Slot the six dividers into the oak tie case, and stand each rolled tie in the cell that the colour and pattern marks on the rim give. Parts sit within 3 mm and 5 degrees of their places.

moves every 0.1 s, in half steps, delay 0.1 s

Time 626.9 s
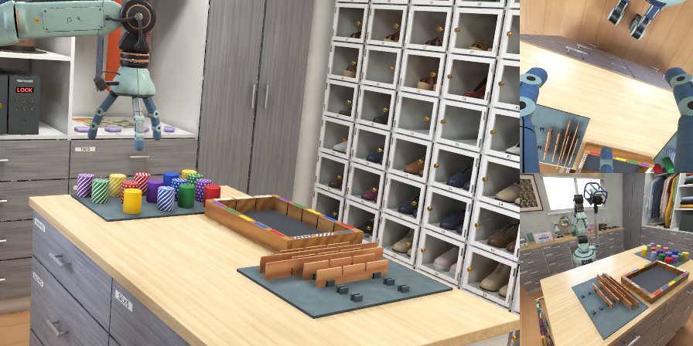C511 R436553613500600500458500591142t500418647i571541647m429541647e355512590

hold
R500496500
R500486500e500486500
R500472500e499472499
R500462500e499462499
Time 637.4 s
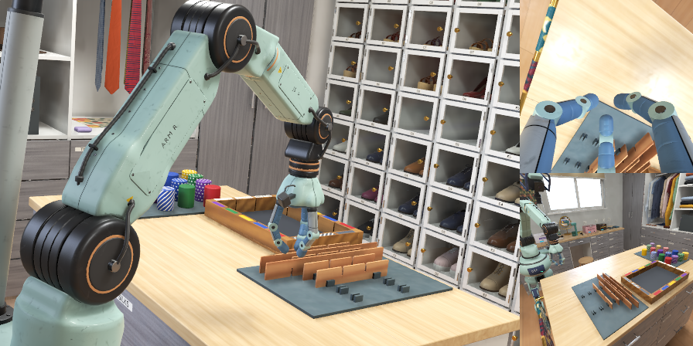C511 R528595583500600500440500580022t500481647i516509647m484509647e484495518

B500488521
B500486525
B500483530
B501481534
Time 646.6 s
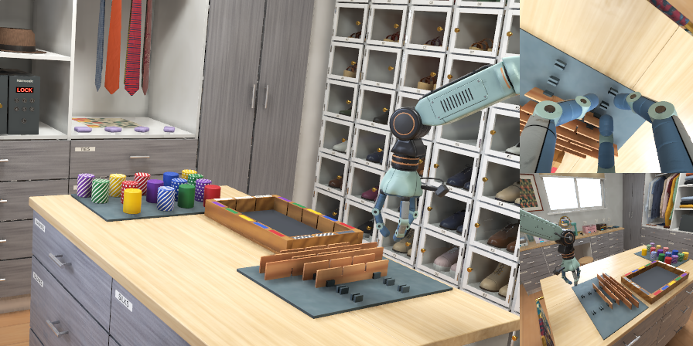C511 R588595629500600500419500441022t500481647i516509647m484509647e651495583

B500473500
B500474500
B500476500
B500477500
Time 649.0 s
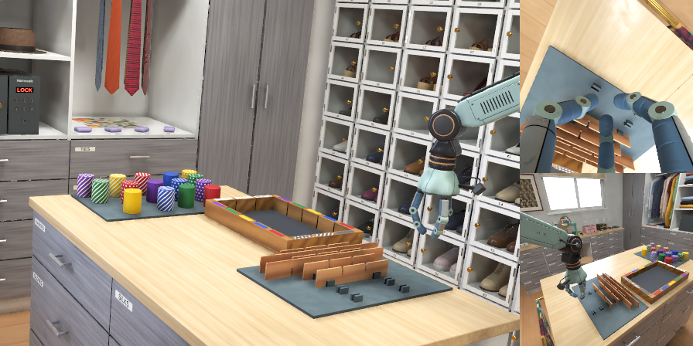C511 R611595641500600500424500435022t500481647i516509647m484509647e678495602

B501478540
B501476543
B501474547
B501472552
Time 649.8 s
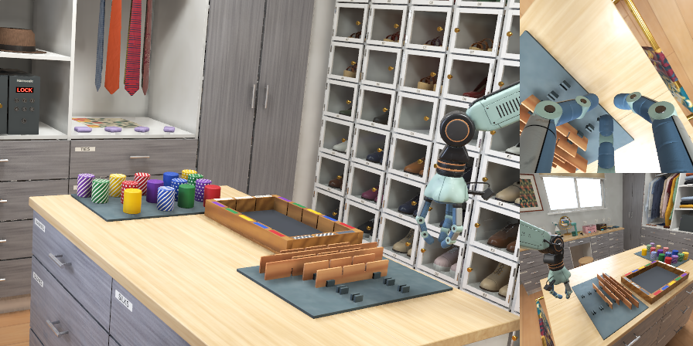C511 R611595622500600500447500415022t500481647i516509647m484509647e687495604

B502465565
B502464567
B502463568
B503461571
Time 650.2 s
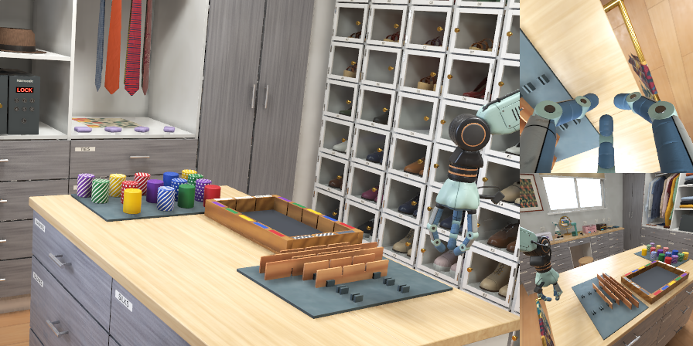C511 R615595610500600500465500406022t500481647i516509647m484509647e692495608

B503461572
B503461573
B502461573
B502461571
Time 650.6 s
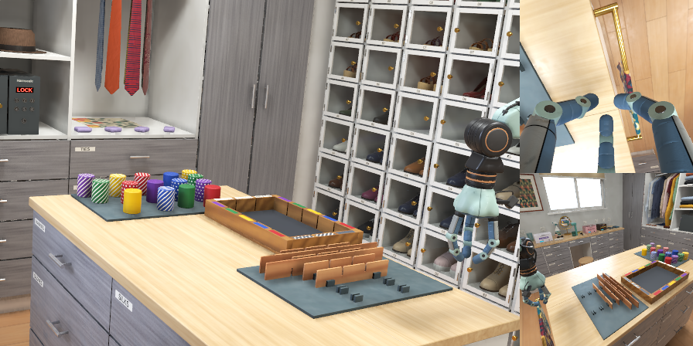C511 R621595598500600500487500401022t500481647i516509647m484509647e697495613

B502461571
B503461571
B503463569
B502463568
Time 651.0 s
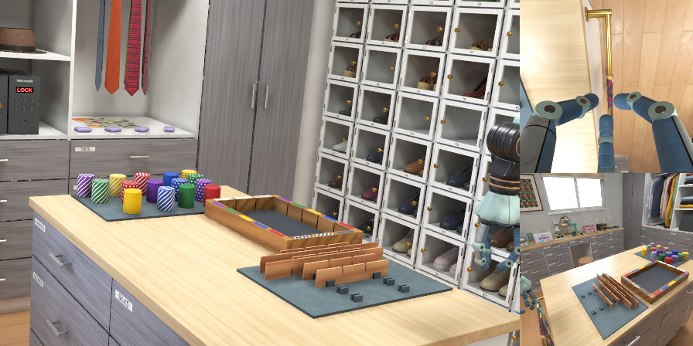C511 R630595588499600500509500400022t500481647i516509647m484509647e701495618

B502464566
B502466563
B502467562
B502468559
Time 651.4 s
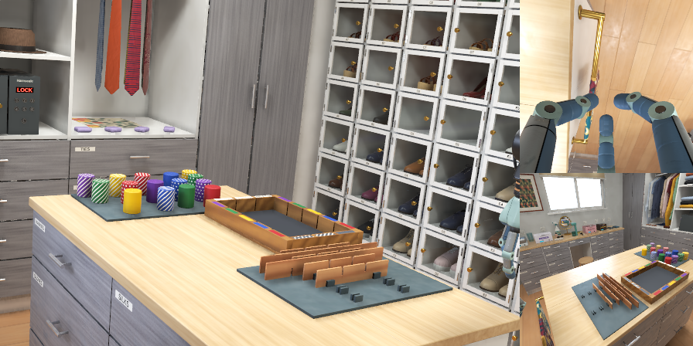C511 R640595580500600500528500404022t500481647i516509647m484509647e703495624

B502470555
B501472552
B501474548
B501475545
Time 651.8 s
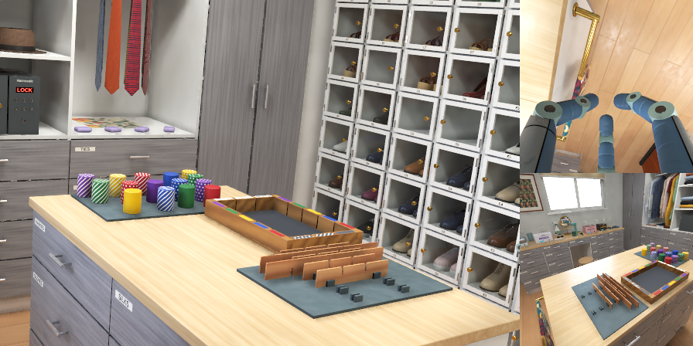C511 R649595575500600500544500410022t500481647i516509647m484509647e704495630

B501478540
B500480536
B500483532
B500485527
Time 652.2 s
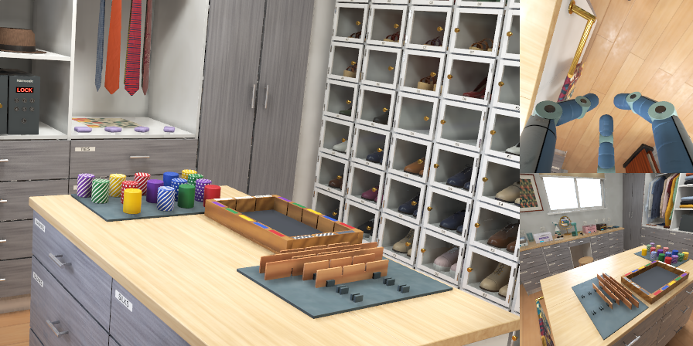C511 R656595573500600500555500416022t500481647i516509647m484509647e704495634

B501488522
B501491518
B500493513
B500496508
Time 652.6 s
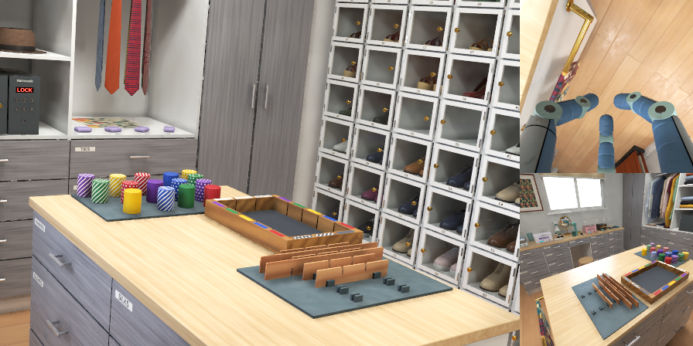C511 R660595571500600500560500420022t500481647i516509647m484509647e704495636

hold
B500498500
B500496499
B501494500
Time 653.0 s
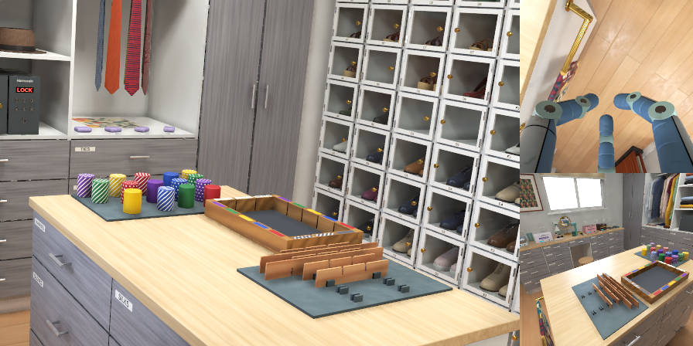C511 R660595571500600500560500420022t500481647i516509647m484509647e704495637

B501491500
B501488500
B502485500
B502483501
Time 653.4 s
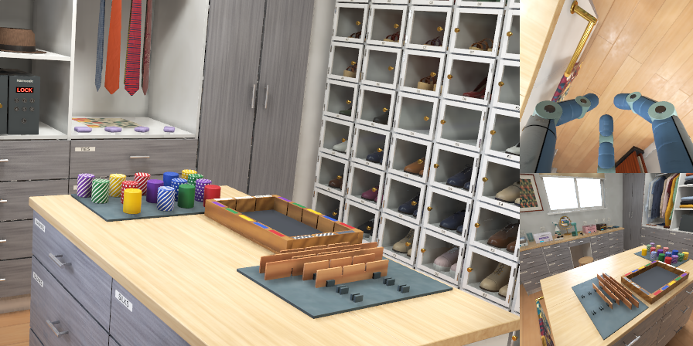C511 R657595575500600500560500420022t500481647i516509647m484509647e701495639

B503481501
B503479500
B503478500
B503476500
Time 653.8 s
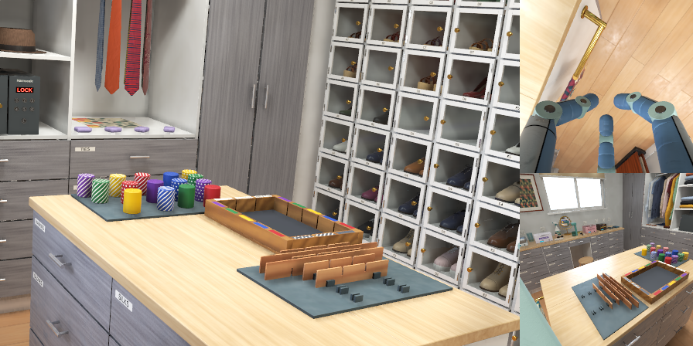C511 R651595581500600500561500420022t500481647i516509647m484509647e695495645

B503473500
B504471500
B504470500
B504467500
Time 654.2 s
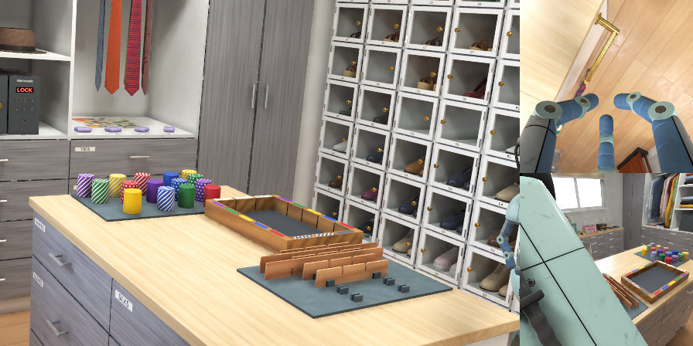C511 R643595590500600500561500420022t500481647i516509647m484509647e687495654

B504466501
B505465501
B505464500
B505463500
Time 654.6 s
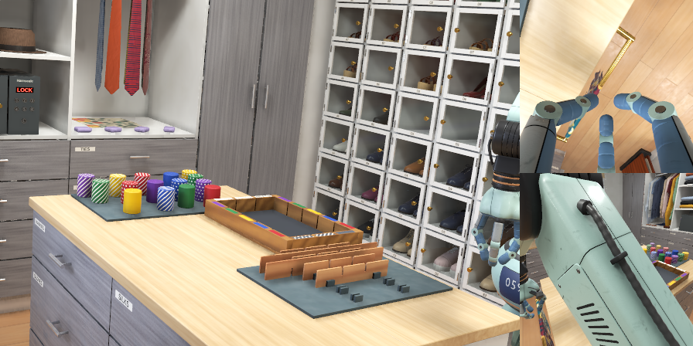C511 R632595600500600500561500421022t500481647i516509647m484509647e677495664

B505462500
B505461500
B505461500
B505461501
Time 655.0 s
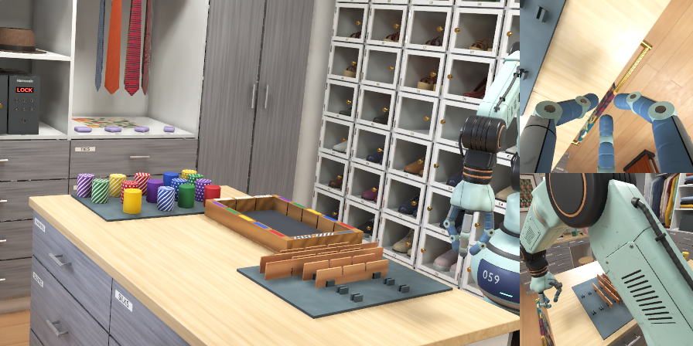C511 R620595612500600500561500421022t500481647i516509647m484509647e665495676

B505461501
B505461500
B506460500
B506461500
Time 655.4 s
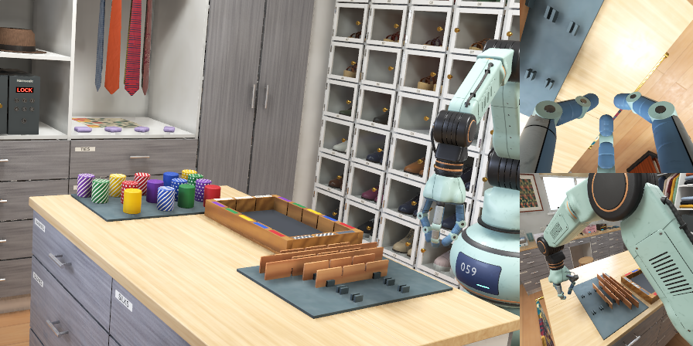C511 R608595625500600500561500421022t500481647i516509647m484509647e653495689

B505461500
B505462500
B505463501
B504464501
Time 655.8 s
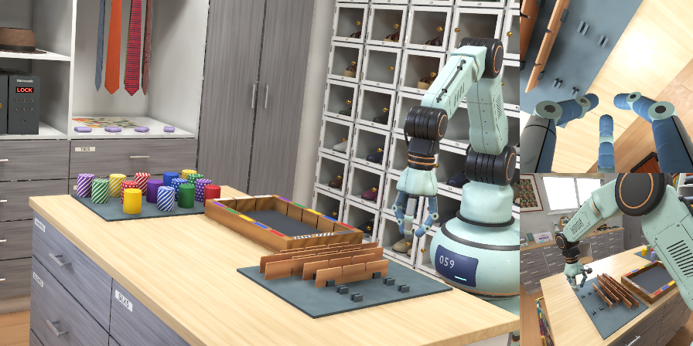C511 R596595637500600500561500421022t500481647i516509647m484509647e640495701

B504466500
B505466500
B505467500
B504468500
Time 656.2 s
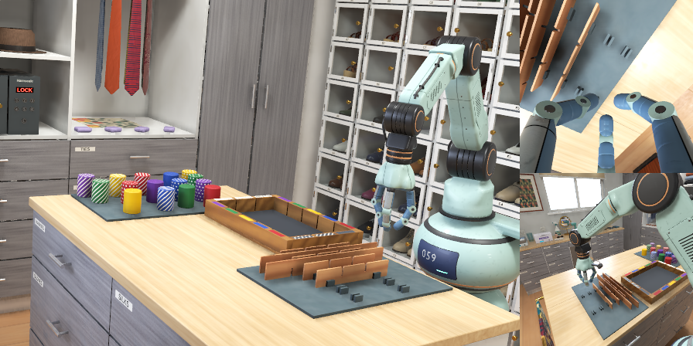C511 R585595647500600500561500421022t500481647i516509647m484509647e629495712

B503471500
B503473501
B504475501
B504477500
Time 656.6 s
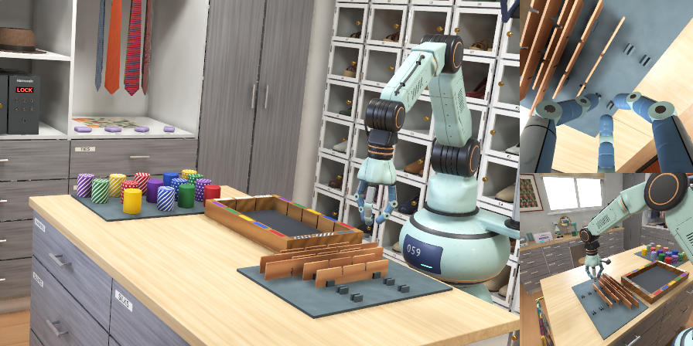C511 R577595656500600500561500421022t500481647i516509647m484509647e620495721

B503479500
B502481500
B502483500
B502485500
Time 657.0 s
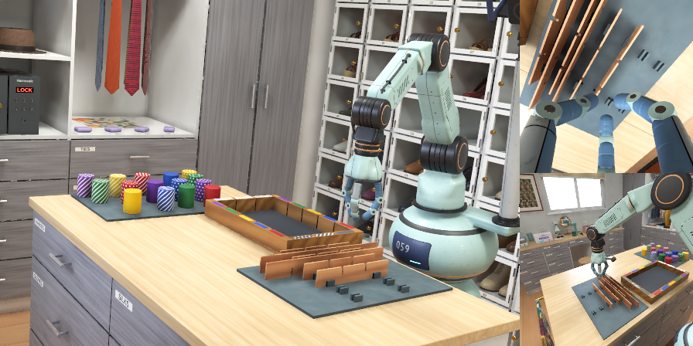C511 R569595663500600500561500421022t500481647i516509647m484509647e613495728

B502488500
B501490500
B501493500
B500496500
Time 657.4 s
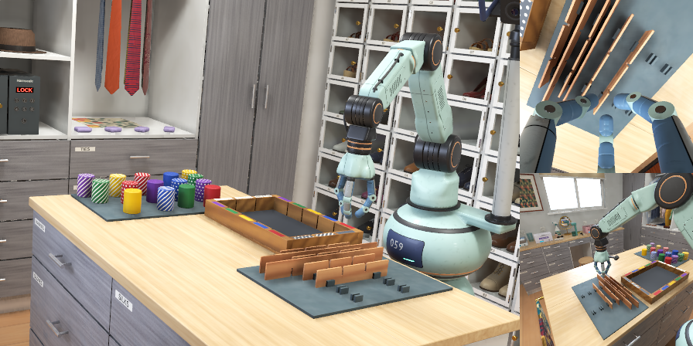C511 R566595667500600500561500421022t500481647i516509647m484509647e609495732

hold
hold
R500524503
R499550507500502500500
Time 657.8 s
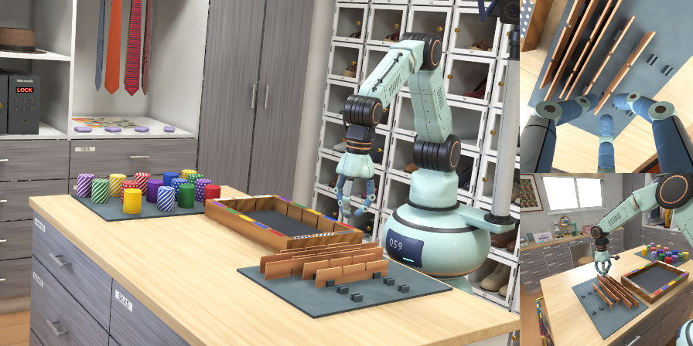C511 R565596667500600500561500421022t500481647i516509647m484509647e608495733

R499574510500504500500
R500586511500504500500
R502582510500504500500
R502568507
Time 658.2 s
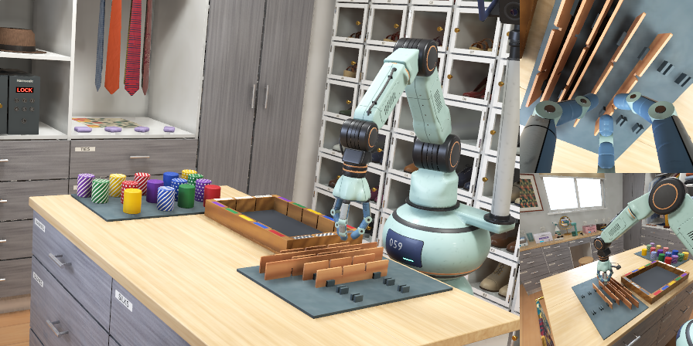C511 R565613669500600500559500419022t500481647i516509647m484509647e605499729

R502554504
R499540501
R500522500
hold
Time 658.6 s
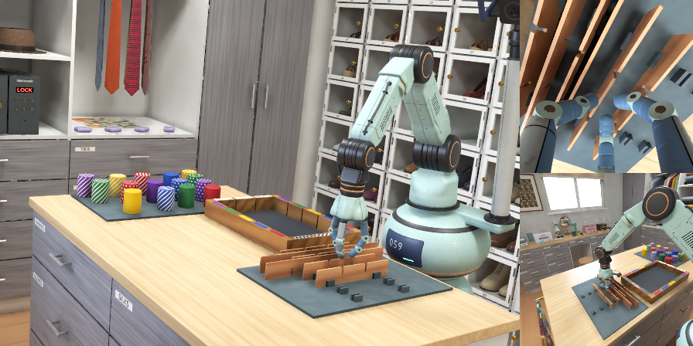C511 R565623670500600500558500419022t500481647i516509647m484509647e602504725

hold
hold
R499514501
R497526500
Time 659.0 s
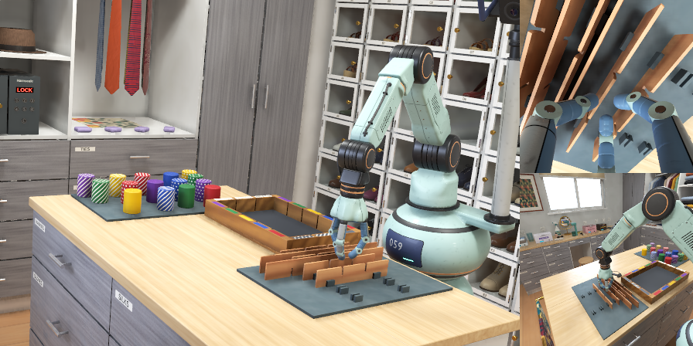C511 R565624670500600500558500419022t500481647i516509647m484509647e602504725

R497530500
R499528501
R500518500
hold
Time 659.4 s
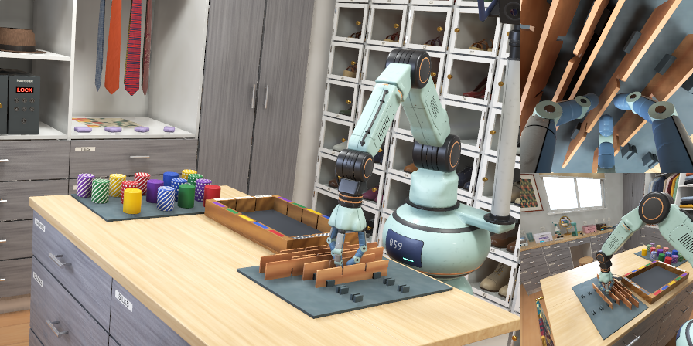C511 R565630670500600500558500419022t500481647i516509647m484509647e600507723

R500500500
Rt500506500i496498500m504498500
hold
Rt500506500i496497500m504498500
Rt500506500i496497500m505497500
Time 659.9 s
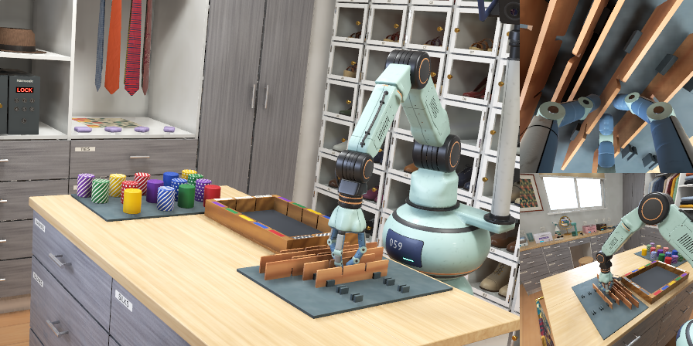C511 R565630670500600500558500419016t500485647i514508647m486508647e600508722

Rt500501500i496497500
Rt500500499i495498500m505497500
Ri495498500m505497500
Ri495497500m505497500
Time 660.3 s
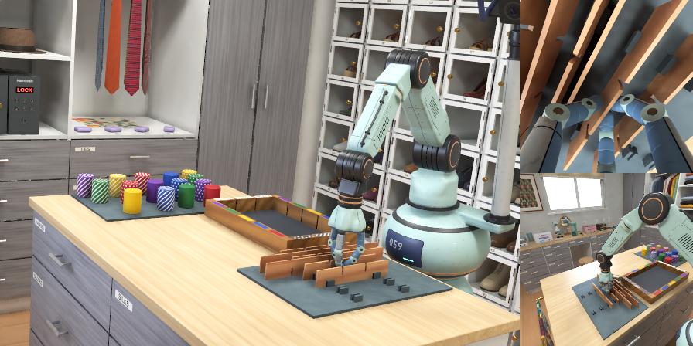C511 R565630670500600500558500419008t500487647i510505647m490506647e600508722

Ri495497500m505497500
Rt500511494i487493491m513493491
Rt500522488i476486479m524486479
Rt500528482i469482468m532482468
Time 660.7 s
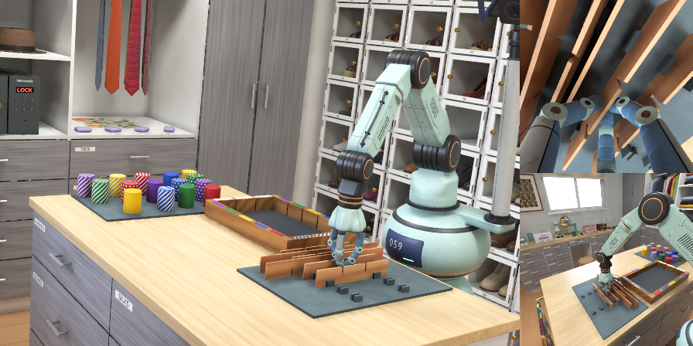C511 R565630670500600500558500419002t500486646i506503647m494503648e600508722

Ri470483470m531483470
Ri470483471
hold
hold
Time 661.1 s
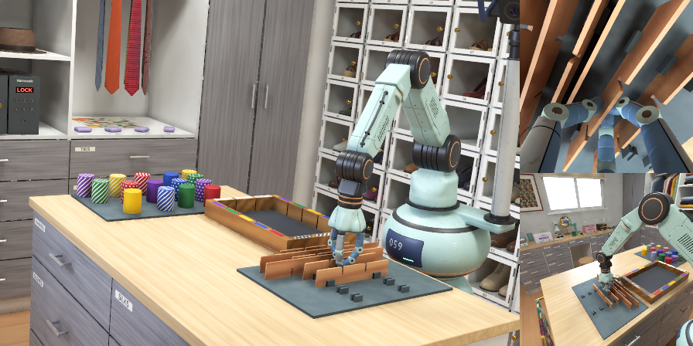C511 R565630670500600500558500419000t500489645i505503645m495503646e600508722

R500488500
R500478500
R500468500
R500458500
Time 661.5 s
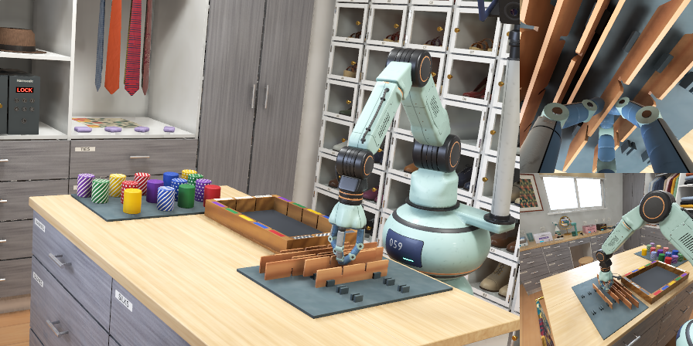C511 R565627670500600500558500419000t500489645i505503645m495503646e601507723

R496438510
R488428525
R474450555501500499500
R459482582
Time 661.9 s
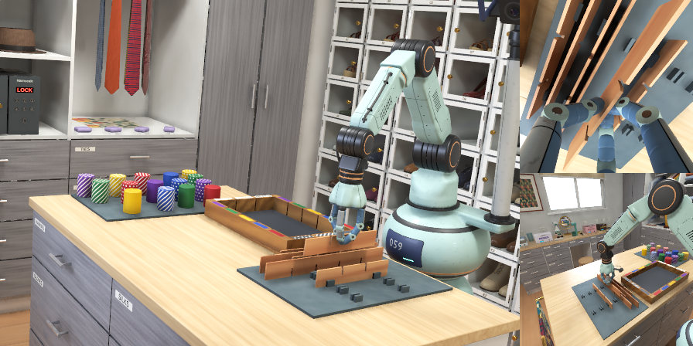C511 R563614674500600500559500419000t500489645i505503645m495503646e604500729

R451498594
R453500595501500499500
R456500595
R453500595
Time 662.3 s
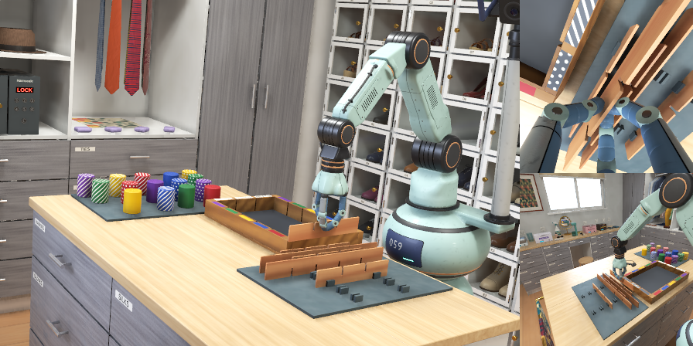C511 R553613695501600500559499419000t500489645i505503645m495503646e601495739

R453500595
R454500594
R454500594501500499500
R453500595
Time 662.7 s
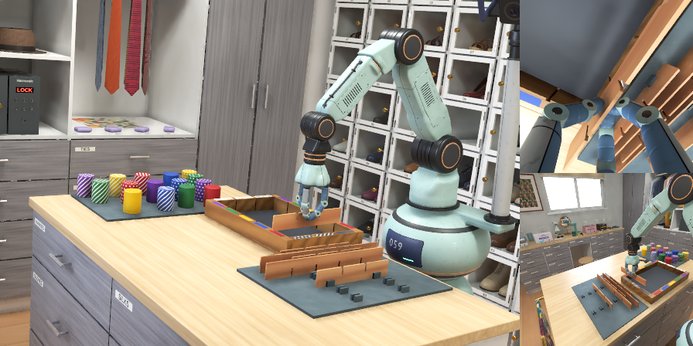C511 R543613716501600500559499419000t500489645i505503645m495503646e598493748

R453500595503500500500
R453500595
R454500594503500500500
R454500594
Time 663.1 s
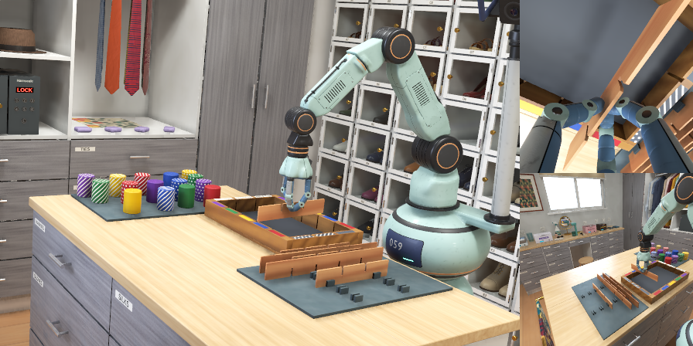C511 R534613735502600501559499419000t500489645i505503645m495503646e593493756

R453500595
R453500595
R454500597501500499500
R454500594
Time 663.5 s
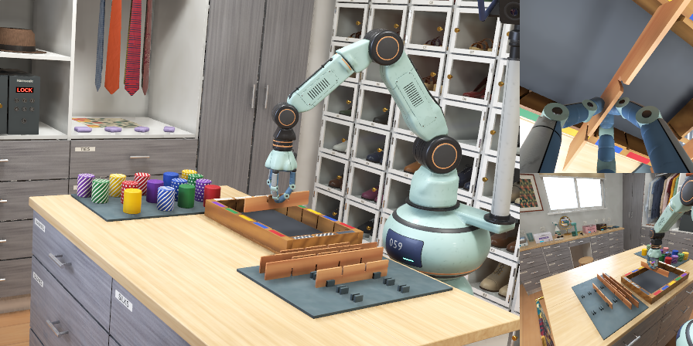C511 R522613758503600501559499419000t500489645i505503645m495503646e588495765

R453500595
R457502588
R466506569503500500500
R478508545
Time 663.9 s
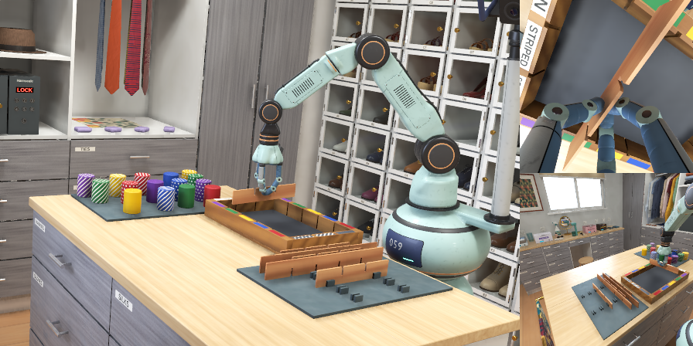C511 R513614778504600501559499419000t500489645i505503645m495503646e581499773

R489506520
hold
hold
hold
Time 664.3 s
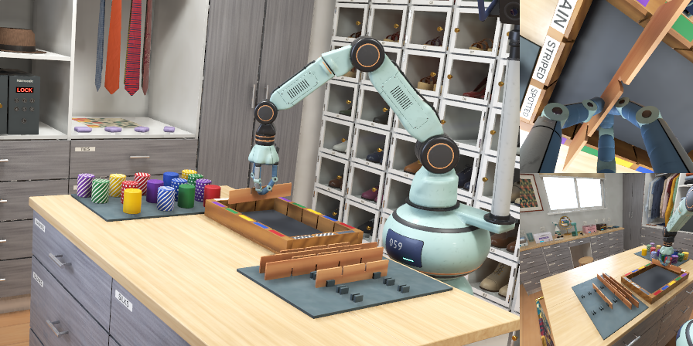C511 R511615783504600502559500419000t500489645i505503645m495503646e578501776

R500502500
R500504503497500500500
R500506503496502499500
R500506503496502499500
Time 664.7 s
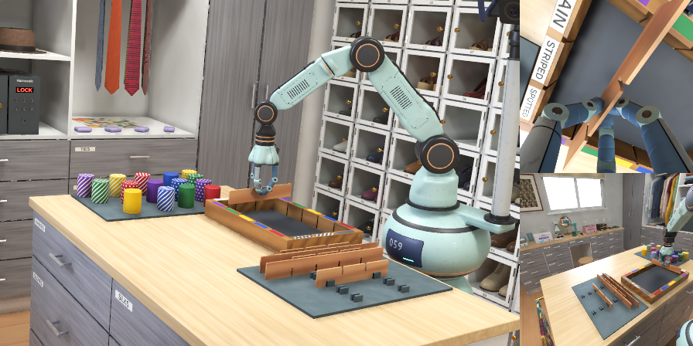C511 R511615783504600501558499419000t500489645i505503645m495503646e578501776

R500506503496500499500
R500506503496500499500
R500506503
R500508500
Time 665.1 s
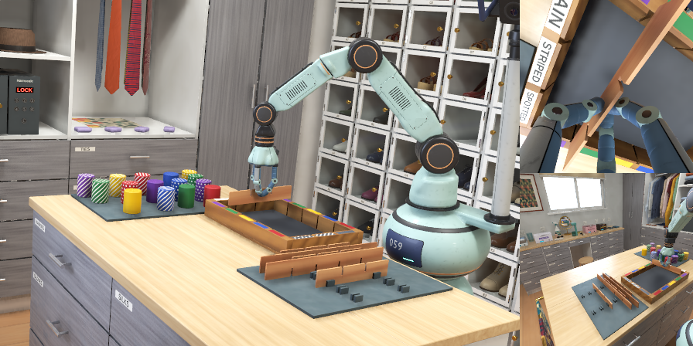C511 R511617783505600498558496419000t500489645i505503645m495503646e577502777

R500508500
R500508500
R497508497
R496506496
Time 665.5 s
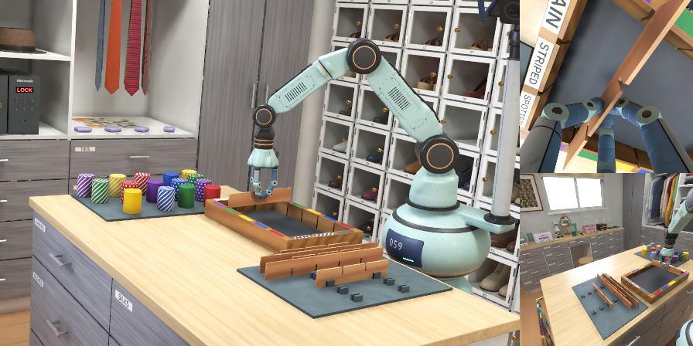C511 R511618783505600498558496419000t500489645i505503645m495503646e576503777

R496504499499500501500
R499506501
R501508501497500503500
R503510500497500503500
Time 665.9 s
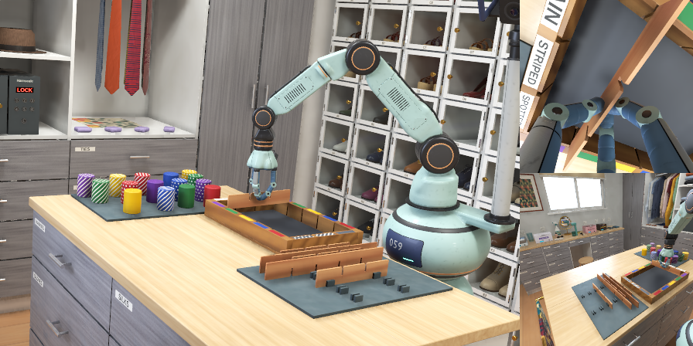C511 R510620783504600497558496419000t500489645i505503645m495503646e576504777

R501514501497500503500
R501522501497500503500
R501528501
R501530501
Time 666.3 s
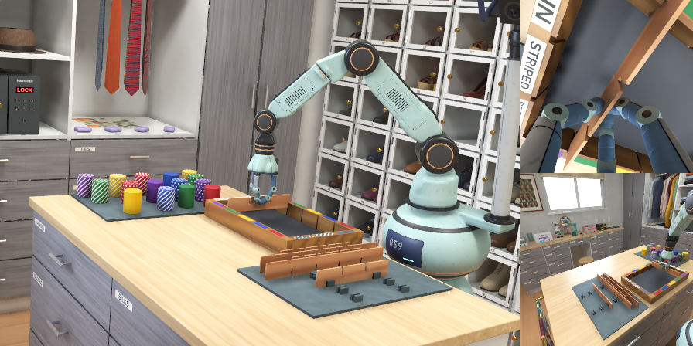C511 R510624783502600495558495419000t500489645i505503645m495503646e575504778

R501528501
R501524499
R501518499
R501510501t500520488i476486480m524486479
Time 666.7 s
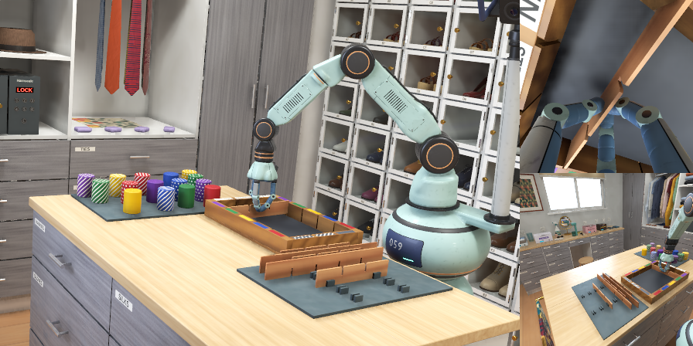C511 R510629783502600495558495419000t500489645i505503645m495503646e572507778

Rt500507496i491495494m509495494
Rt500499500i501500500m499500500
Rt500497500i503501500m498501500
Rt500495500i504502500m496502500
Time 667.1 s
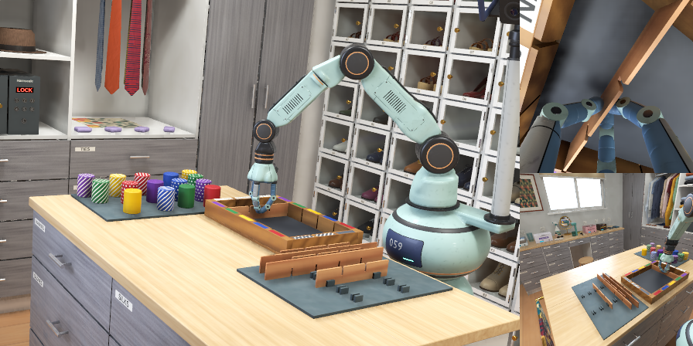C511 R511630783502600495558495419002t500487646i506504646m494504646e572508778

Rt500491500i509505500m491505500
Rt500491500m491505500
Rt500498501
hold
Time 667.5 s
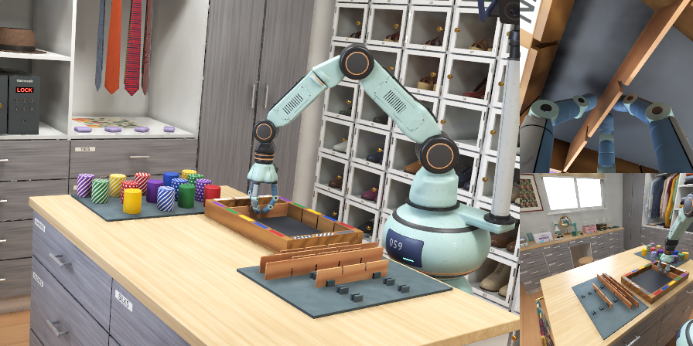C511 R511630783502600495558495419020t500478646i514508646m486508646e572508778

hold
hold
R500472500i501500500
R501444496
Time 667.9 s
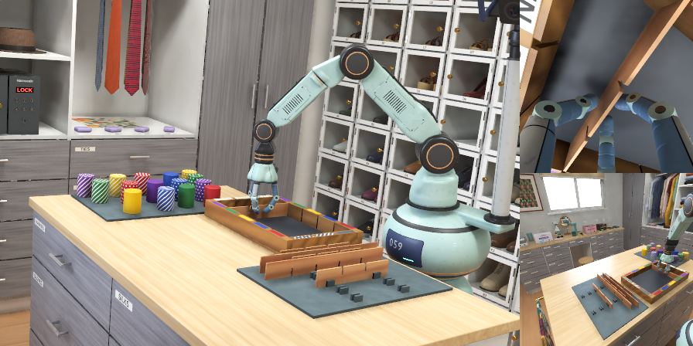C511 R511630783502600495558495419022t500481647i516509646m484510646e572508778

R513436474
R528444447
R538466423
R543488409503500500500
